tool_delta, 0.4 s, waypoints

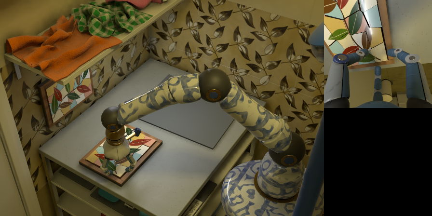R -160 1158 1053, -2 99 13, 20 13 -97, 52, tips 0 -34 147, 29 17 147, -29 17 147. Base. Camera 1206, -1 65 76, 100 1 0

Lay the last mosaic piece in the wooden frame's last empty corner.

R512485459500499500543t500476500i521512500m479512500 B500500500
